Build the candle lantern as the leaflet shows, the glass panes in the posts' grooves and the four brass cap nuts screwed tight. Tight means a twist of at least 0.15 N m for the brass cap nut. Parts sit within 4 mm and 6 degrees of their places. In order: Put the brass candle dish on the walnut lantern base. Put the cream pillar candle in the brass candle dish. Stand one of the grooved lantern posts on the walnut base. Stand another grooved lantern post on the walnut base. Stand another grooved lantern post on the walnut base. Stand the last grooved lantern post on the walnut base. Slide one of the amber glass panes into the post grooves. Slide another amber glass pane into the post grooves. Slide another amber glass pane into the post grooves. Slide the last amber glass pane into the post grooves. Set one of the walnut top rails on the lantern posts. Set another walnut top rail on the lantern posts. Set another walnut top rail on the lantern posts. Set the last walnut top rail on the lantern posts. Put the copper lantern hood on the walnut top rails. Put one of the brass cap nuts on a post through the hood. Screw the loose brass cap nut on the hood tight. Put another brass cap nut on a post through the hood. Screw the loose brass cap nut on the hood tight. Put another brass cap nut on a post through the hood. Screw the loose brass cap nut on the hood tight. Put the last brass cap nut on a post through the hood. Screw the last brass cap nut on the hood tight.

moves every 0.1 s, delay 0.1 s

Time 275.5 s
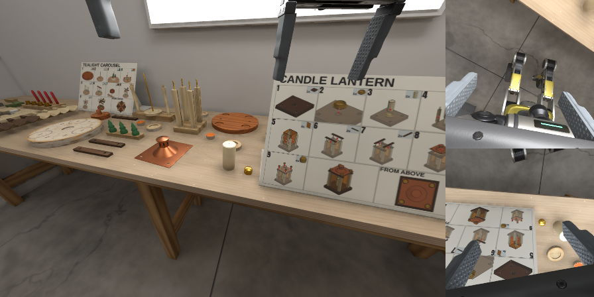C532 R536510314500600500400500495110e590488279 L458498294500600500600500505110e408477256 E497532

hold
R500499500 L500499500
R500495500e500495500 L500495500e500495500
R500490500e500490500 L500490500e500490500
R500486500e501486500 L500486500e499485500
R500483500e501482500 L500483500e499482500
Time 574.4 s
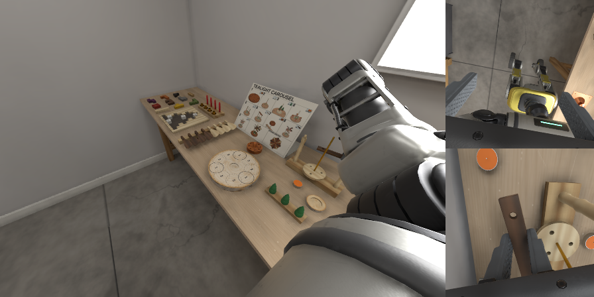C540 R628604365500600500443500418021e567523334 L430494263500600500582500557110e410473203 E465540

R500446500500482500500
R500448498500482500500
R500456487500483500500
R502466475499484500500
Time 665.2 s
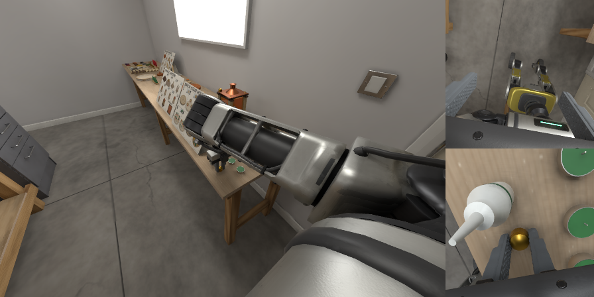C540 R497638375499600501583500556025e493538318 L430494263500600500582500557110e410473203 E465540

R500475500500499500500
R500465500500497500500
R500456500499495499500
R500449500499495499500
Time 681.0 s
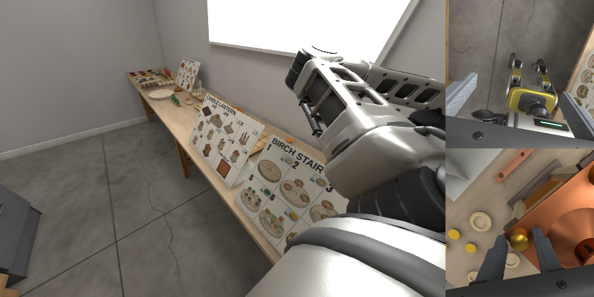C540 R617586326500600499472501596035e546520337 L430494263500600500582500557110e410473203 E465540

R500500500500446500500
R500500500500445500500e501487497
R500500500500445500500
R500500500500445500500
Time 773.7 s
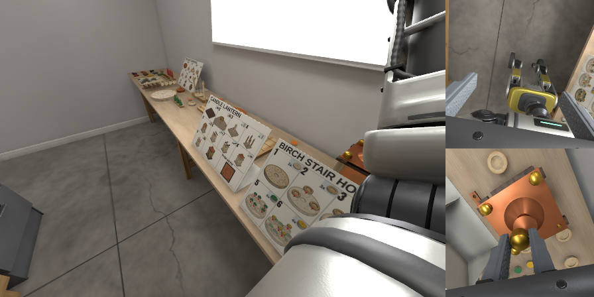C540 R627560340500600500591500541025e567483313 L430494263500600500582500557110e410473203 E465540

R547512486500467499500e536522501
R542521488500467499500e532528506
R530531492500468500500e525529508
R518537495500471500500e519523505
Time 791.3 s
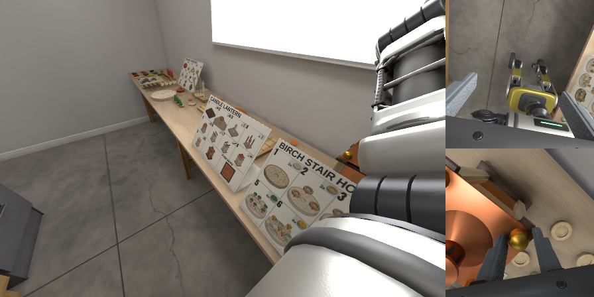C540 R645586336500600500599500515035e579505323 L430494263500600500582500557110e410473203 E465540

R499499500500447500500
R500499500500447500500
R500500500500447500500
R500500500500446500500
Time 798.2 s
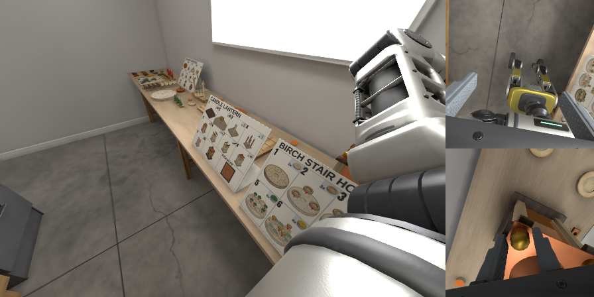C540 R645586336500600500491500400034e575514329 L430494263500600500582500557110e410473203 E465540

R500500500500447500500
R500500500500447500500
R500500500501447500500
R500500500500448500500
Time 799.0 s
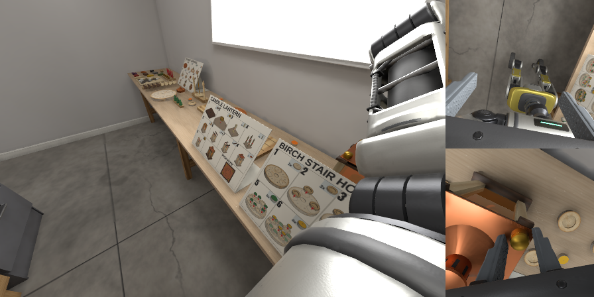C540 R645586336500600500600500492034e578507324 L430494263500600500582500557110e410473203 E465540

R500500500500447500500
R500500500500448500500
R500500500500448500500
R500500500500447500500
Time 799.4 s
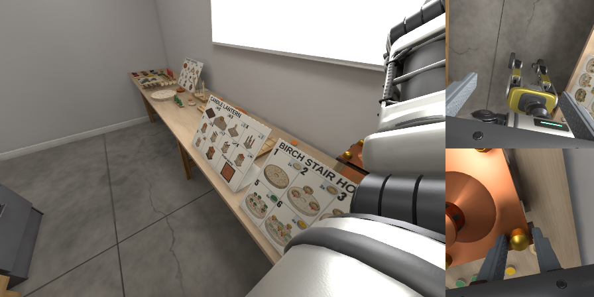C540 R645587336500600500576500565034e580503321 L430494263500600500582500557110e410473203 E465540

R500500500500447500500
R500500499500451500500
R500500500500469500500
hold
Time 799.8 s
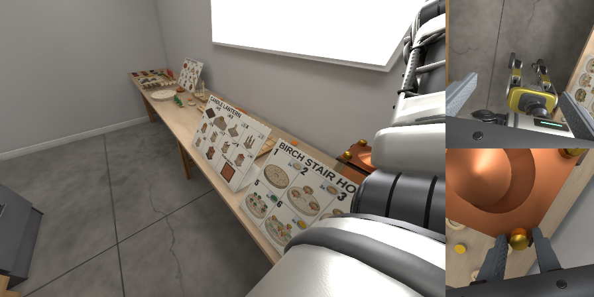C540 R645587336500600500513500599034e583499317 L430494263500600500582500557110e409473203 E465540

hold
hold
R500500500500500500466
hold
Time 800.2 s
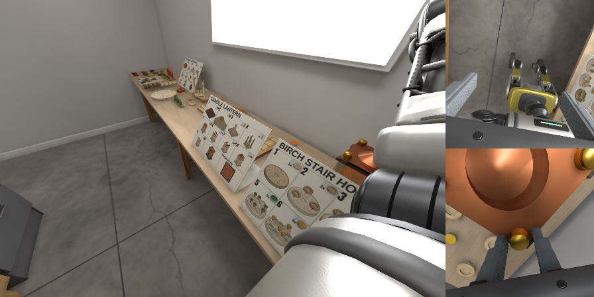C540 R645587336500600500509500600030e583499317 L430494263500600500582500557110e410473203 E465540

R500500500
hold
R500500500500504500500
R500500500500522500500
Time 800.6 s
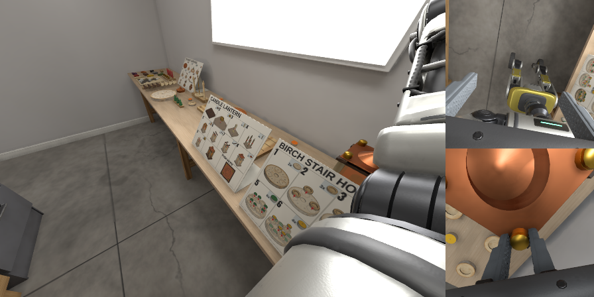C540 R645587336500600500510500600025e583499317 L430494263500600500582500557110e410473203 E465540

R500500500500541500500
R500500500500550500500
R500500500500552500500
R500500500500552500500
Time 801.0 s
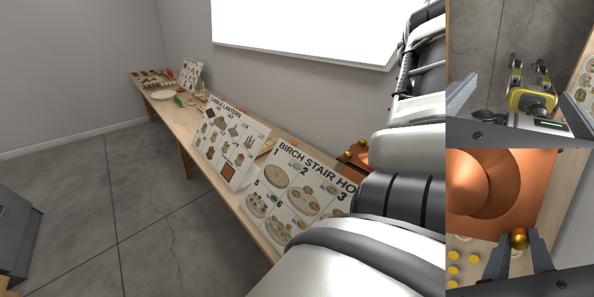C540 R645587336500600500564500577025e580503321 L430494263500600500582500557110e409473203 E465540

R500500500500552500500
R500500500500552500500
R500500500500552500500
R500500500500551500500
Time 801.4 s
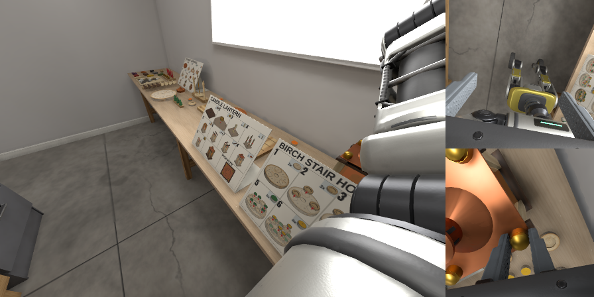C540 R645587336500600500600500509025e578507324 L430494263500600500582500557110e410473203 E465540

R500500500500551500500
R500500500500552500500
R500500500500552500500
R500500500500552500500
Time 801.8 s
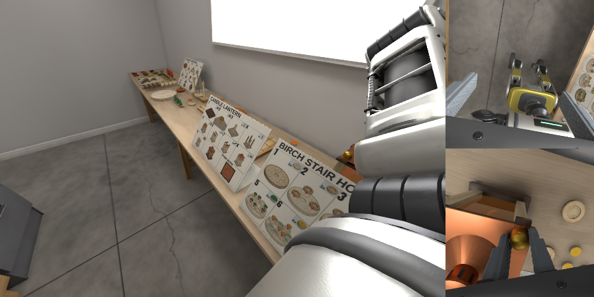C540 R645587336500600500578500437025e576511327 L430494263500600500582500557110e409473203 E465540

R500500500500552500500
R500500500500552500500
R500500500500552500500
R500500500500552500500
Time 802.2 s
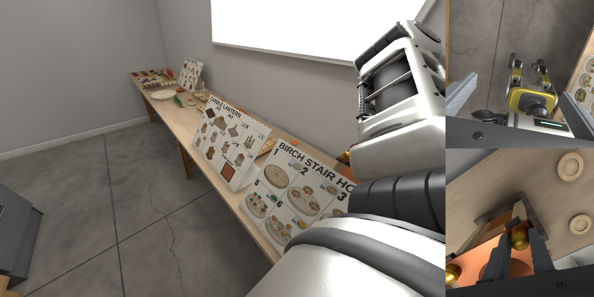C540 R645587336500600500512500401025e575514329 L430494263500600500582500557110e409473203 E465540

R501500500500552500500
R501500500500552500500
R500500500500552500500
R500500500500552500500
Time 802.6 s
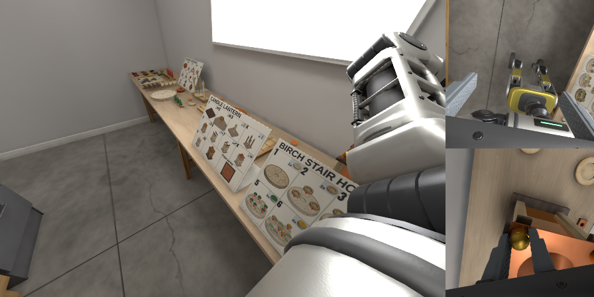C540 R645587336500600500439500421025e574517330 L430494263500600500582500557110e410473203 E465540

R500500500500552500500
R500500500500552500500
R500500500500549500500
R500500500500531500500
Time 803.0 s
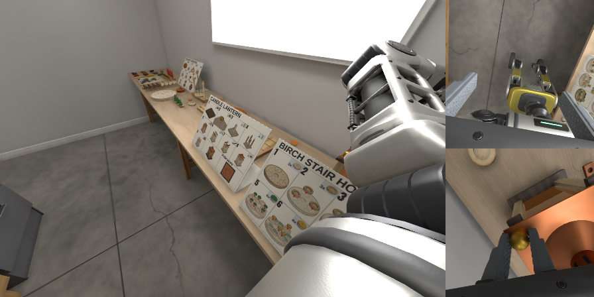C540 R645587336500600500401500486025e574520331 L430494263500600500582500557110e410473203 E465540

hold
R500500500500502500500
hold
R500500500500502500500
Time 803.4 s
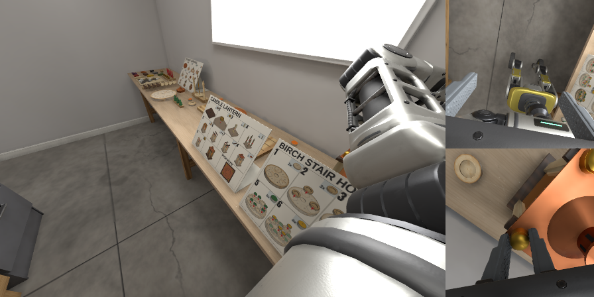C540 R645587336500600500400500504025e574520331 L430494263500600500582500557110e409473203 E465540

R500500500500512500500
R500500500500523500500
R500500500500527500500
R500500500500526500500
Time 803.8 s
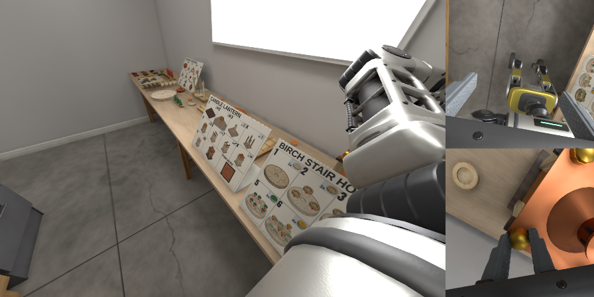C540 R645587336500600500403500526025e574521331 L430494263500600500582500557110e410473203 E465540

R500500500500517500500
hold
hold
R500500500500512500500
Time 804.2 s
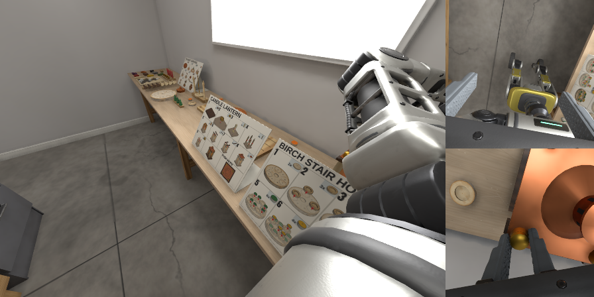C540 R645587336500600500410500544025e574522331 L430494263500600500582500557110e409473203 E465540

R500500500500524500500
R500500500500529500500
R500500500500527500500
R500500500500517500500
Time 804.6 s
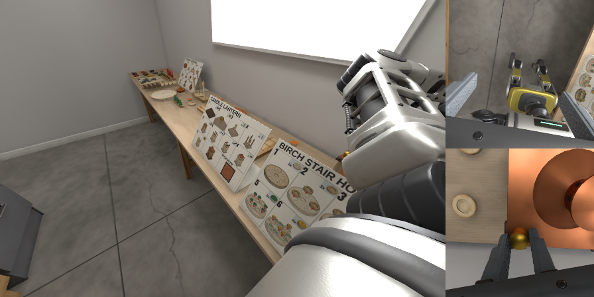C540 R645587336500600500429500571026e573523331 L430494263500600500582500557110e409473203 E465540

hold
hold
R500500500500500500517
hold
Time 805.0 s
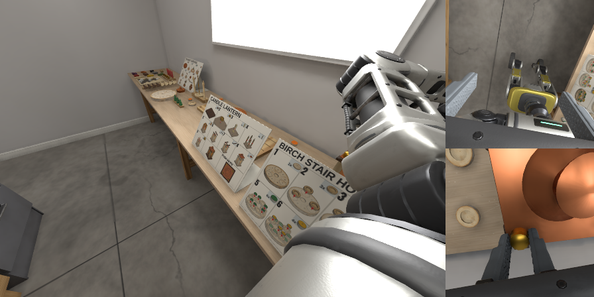C540 R645587336500600500437500577025e573523331 L430494263500600500582500557110e410473203 E465540

hold
hold
R500497500
R500485500
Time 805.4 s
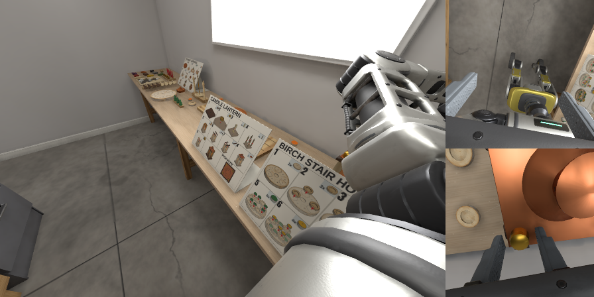C540 R645586336500600500437500577042e573523331 L430494263500600500582500557110e409473203 E465540

R499471500500498500500
R496458501500490500500
R493450503500481500500
R484450507500477500500
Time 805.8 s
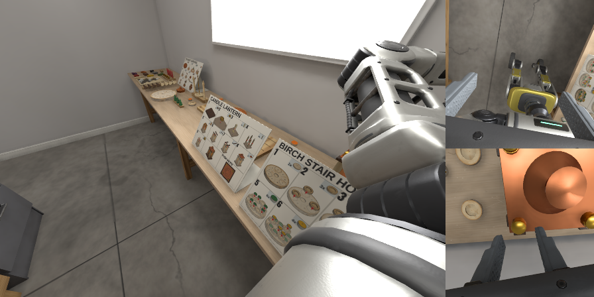C540 R643570336500600500426500567042e571517331 L430494263500600500582500557110e409473203 E465540

R475455510500476500500
R464464514500476500500
R457475517500476501500
R453486519499477500500
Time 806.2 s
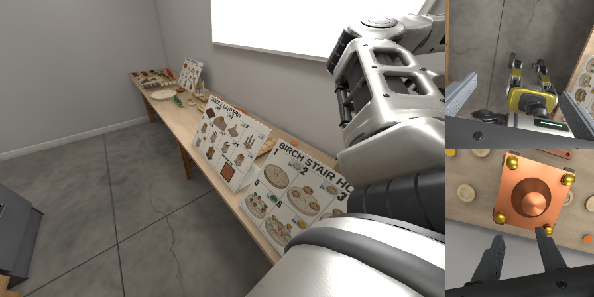C540 R629554342500600501407500537042e558509333 L430494263500600500582500557110e410473203 E465540

R453494519499478500500
R461498515500482501500
R473500510500488501500
R487500505500494501500
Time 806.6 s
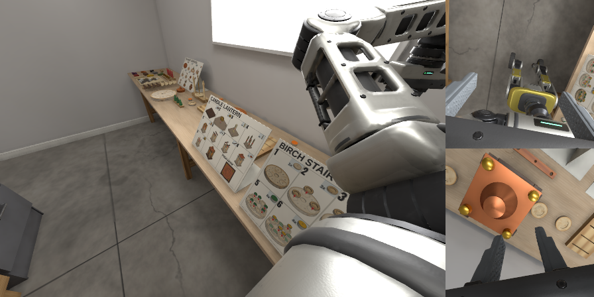C540 R612552348500600500401500511042e543508334 L430494263500600500582500557110e410473203 E465540

R496500502
R500500500500500500500
hold
R500500500
hold
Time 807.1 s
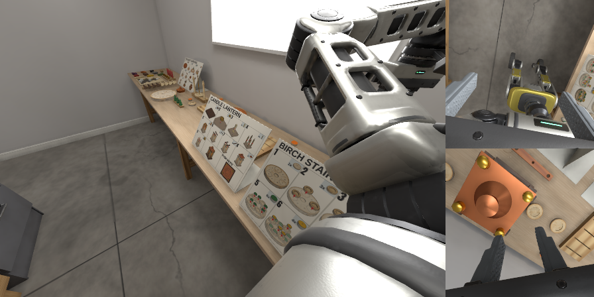C540 R611552349500600500400500509042e542508334 L430494263500600500582500557110e410473203 E465540

hold
hold
hold
hold
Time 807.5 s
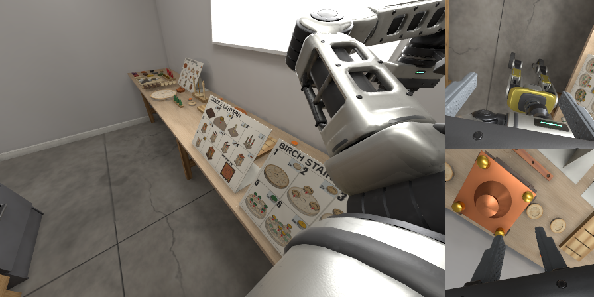C540 R611552349500600500400500509042e542508334 L430494263500600500582500557110e410473203 E465540

hold
hold
hold
hold
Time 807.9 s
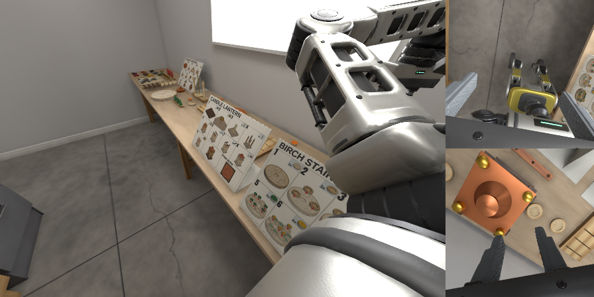C540 R611552349500600500400500509042e542508334 L430494263500600500582500557110e410473203 E465540

done
